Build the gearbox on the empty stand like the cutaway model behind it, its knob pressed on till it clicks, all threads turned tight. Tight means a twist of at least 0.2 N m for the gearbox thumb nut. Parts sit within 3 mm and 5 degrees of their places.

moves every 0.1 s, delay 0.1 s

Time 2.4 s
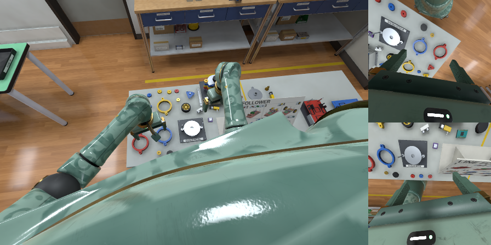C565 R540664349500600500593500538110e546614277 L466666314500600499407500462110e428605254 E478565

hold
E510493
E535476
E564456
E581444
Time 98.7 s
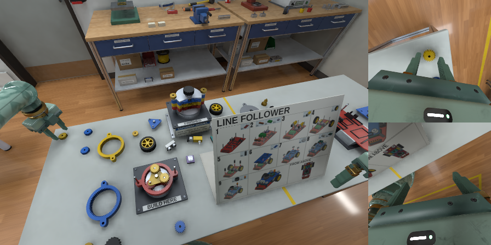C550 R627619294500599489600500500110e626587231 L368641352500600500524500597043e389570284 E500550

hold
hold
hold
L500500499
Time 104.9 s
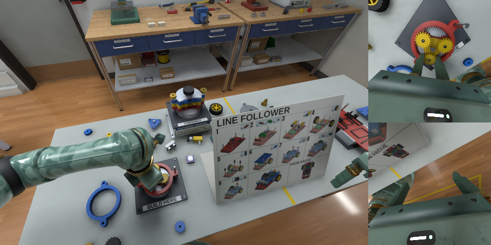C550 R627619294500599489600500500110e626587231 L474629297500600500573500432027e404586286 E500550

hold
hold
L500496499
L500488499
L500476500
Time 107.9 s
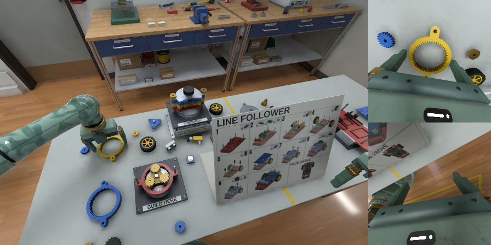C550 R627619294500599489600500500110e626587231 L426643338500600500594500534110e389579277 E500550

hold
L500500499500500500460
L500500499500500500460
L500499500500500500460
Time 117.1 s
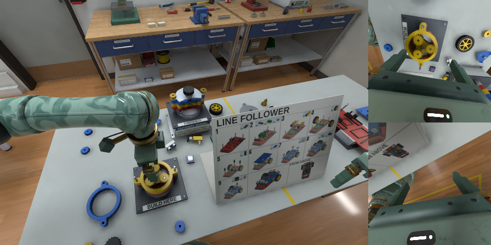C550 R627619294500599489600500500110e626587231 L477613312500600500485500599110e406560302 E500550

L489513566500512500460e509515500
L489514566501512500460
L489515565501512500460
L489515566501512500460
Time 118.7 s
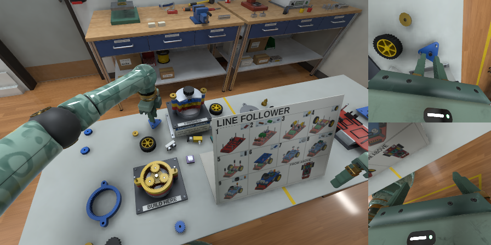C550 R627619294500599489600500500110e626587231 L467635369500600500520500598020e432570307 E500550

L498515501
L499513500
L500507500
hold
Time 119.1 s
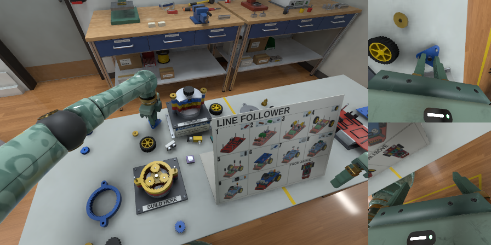C550 R627619294500599489600500500110e626587231 L467640369500600500520500598020e435572306 E500550

hold
L499499500500500500480
hold
hold
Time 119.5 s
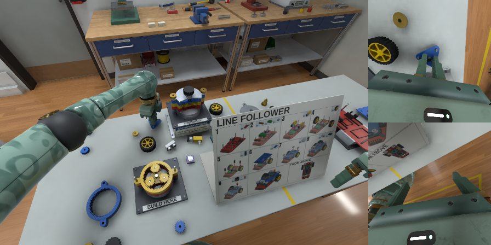C550 R627619294500599489600500500110e626587231 L467641370499600500520500598010e435572306 E500550

hold
hold
hold
L500492499
L500481499
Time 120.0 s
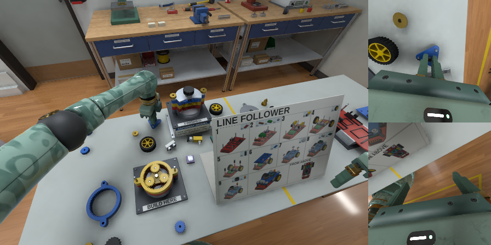C550 R627619294500599489600500500110e626587231 L467640369499600500520500598010e435572306 E500550

L500465497500501499500
L502455491500503499500
L505459473500509500500
L508471454499515501500
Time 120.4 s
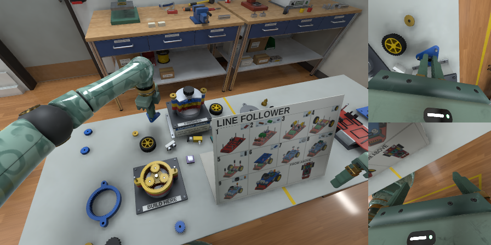C550 R627619294500599489600500500110e626587231 L467625367500600501523499597010e428568307 E500550

L509480442499518501500
L510484440498519500500
L510485439498519500500
L511484439498519500500
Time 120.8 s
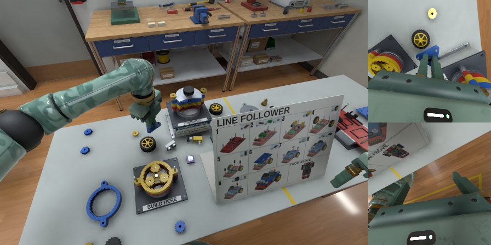C550 R627619294500599489600500500110e626587231 L472616344500600501548499588010e414568303 E500550

L511485439498519501500
L511485439499520501500
L510485439499520500500
L510489441498519500500
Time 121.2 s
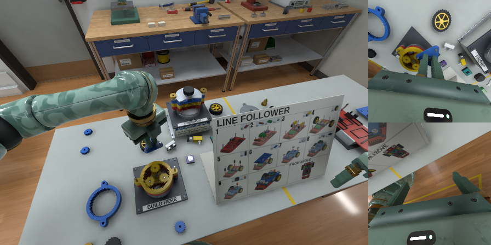C550 R627619294500599489600500500110e626587231 L476610319500600502570499571010e407564301 E500550

L507510455498514500500
L505530473499509500500
L503533487
L501523495e501521491
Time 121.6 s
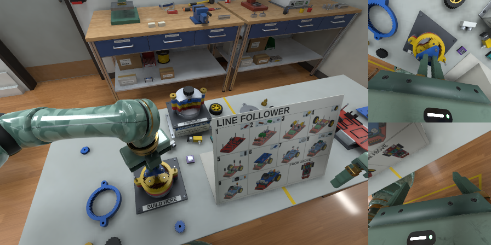C550 R627619294500599489600500500110e626587231 L479616303500600500582500557010e407567300 E500550

L500512499e500513494
Le500505498
hold
L500499499
hold
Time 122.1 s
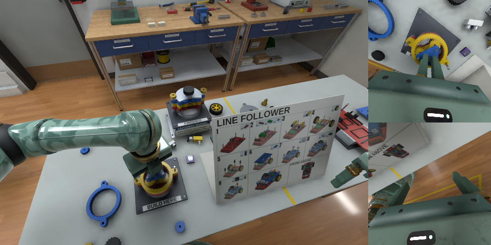C550 R627619294500599489600500500110e626587231 L479620302500600500582500557010e407573297 E500550

L500502500
L500504501
L499505501
L499505500
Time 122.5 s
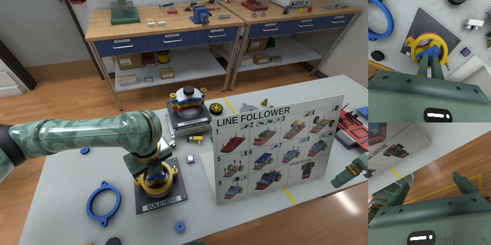C550 R627619294500599489600500500110e626587231 L479621302500600500582500557010e408573297 E500550

L500505500
L500506500
L500506500
L500505500
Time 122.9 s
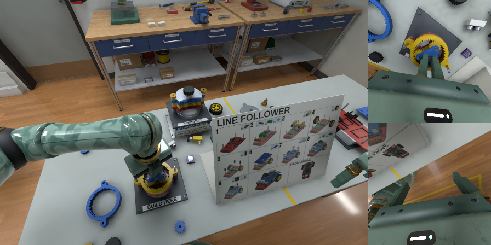C550 R627619294500599489600500500110e626587231 L479624303500600500582500557010e407575296 E500550

L500505499
L500505499
L500500500
hold
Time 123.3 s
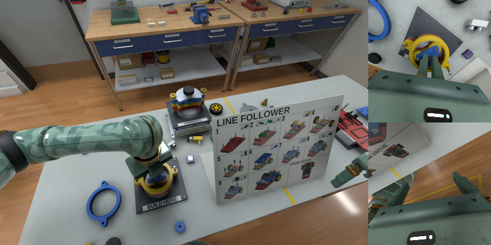C550 R627619294500599489600500500110e626587231 L479625303500600500582500557010e407576296 E500550

hold
hold
hold
hold
L500500499500500500510
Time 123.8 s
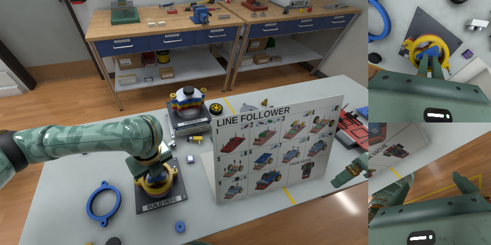C550 R627619294500599489600500500110e626587231 L479625303500600500582500557010e408576296 E500550

L500500499500500500507
L500499499
L500492500
L499483500
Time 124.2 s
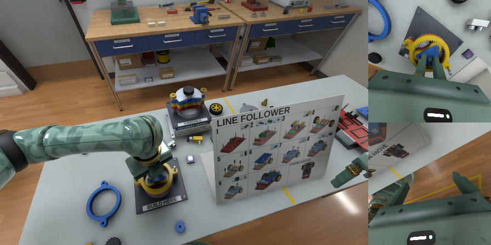C550 R627619294500599489600500500110e626587231 L479625302500600500582500557017e408576296 E500550

L492471505500499500500
L482464511500496500500
L467476521500493500500
L454497530500490500526
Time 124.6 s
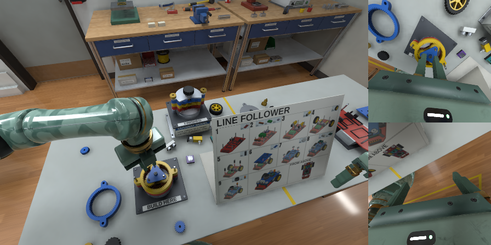C550 R627619294500599489600500500110e626587231 L475614305500600500581500559017e404567298 E500550

L446509535500488500500e465504471
L445511536500488500500
L445511536500488501500
L445510536500489501500
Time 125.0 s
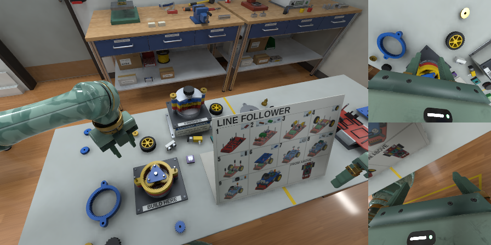C550 R627618294500599489600500500110e626587231 L452616320501600500569500573043e390566287 E500550

L444510537500488500500
L445510536501488500500
L445511536501488500500
L445511536501488501500
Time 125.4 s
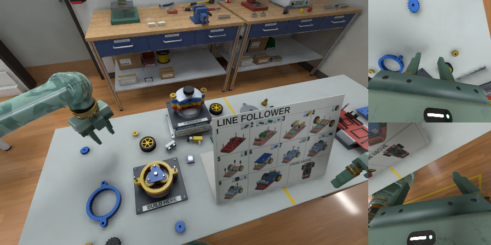C550 R627618294500599489600500500110e626587231 L428620335501600499555500584043e383565280 E500550

L445511537501488501500
L446511537501489501500
L450516534501489500500
L456522530501490500500
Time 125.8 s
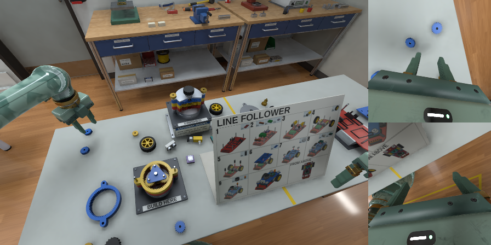C550 R627618294500599489600500500110e626587231 L405625351500600500540500592043e384566281 E500550

L471525520501494501500
L488523508
L498515502
L501506500
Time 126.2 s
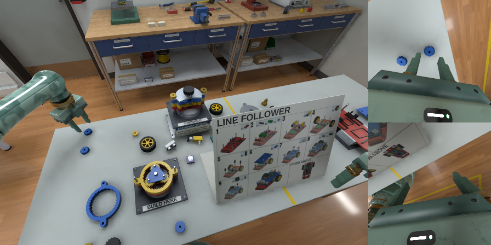C550 R627619294500599489600500500110e626587231 L394635357500600500533500594043e390569286 E500550

hold
hold
L500503500500499500500
L499508500
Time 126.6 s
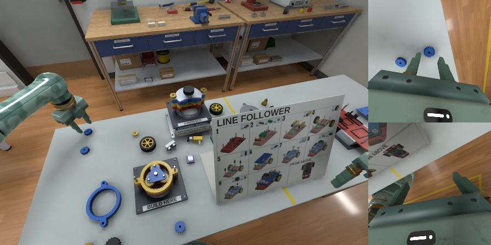C550 R627619294500599489600500500110e626587231 L395636357500600500533500594043e390570286 E500550

L499514500
L498518499
L499516499
L499511500
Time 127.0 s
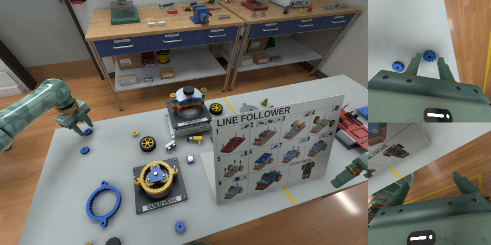C550 R627619294500599489600500500110e626587231 L394642357500600500532500595043e392572286 E500550

hold
hold
hold
L500500499500500500460
L500500499500500500460
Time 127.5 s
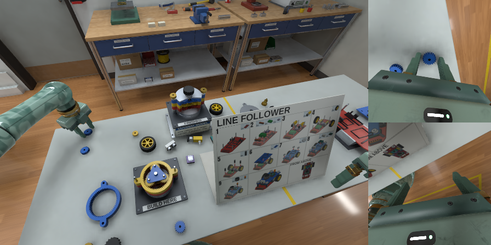C550 R627619294500599489600500500110e626587231 L394644357500600500532500595043e393573287 E500550

L500500500500500500462
hold
hold
hold
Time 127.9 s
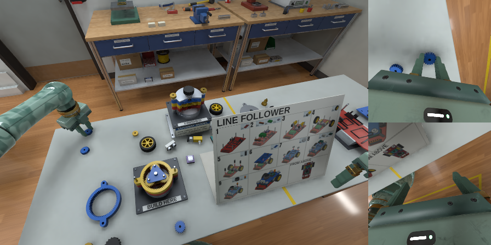C550 R627619294500599489600500500110e626587231 L394644357500600500532500595027e393573287 E500550

L500491499
L501480499
L505464496
L513455492500499500500
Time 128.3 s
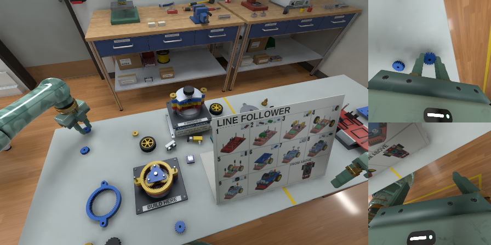C550 R627619294500599489600500500110e626587231 L394639357500600500532500595027e392572286 E500550

L529462481500497500500
L545477471499496500500
L553487465499495499500
L555490464499495499500
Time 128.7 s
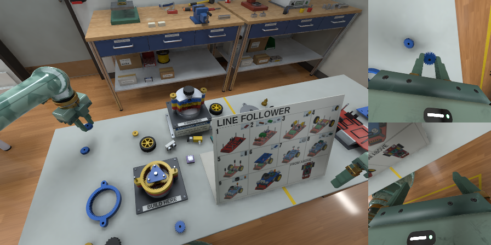C550 R627619294500599489600500500110e626587231 L409625349499600501528499596027e384567281 E500550

L555490465498495499500
L555489465498495499500
L555489465499495499500
L555490465499495500500
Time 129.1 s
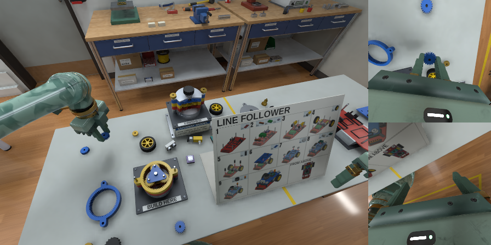C550 R627619294500599489600500500110e626587231 L432620334500600501521499598027e383566280 E500550

L555490464499495500500
L556489464499495499500
L556489464499495499500
L556489465499495500500
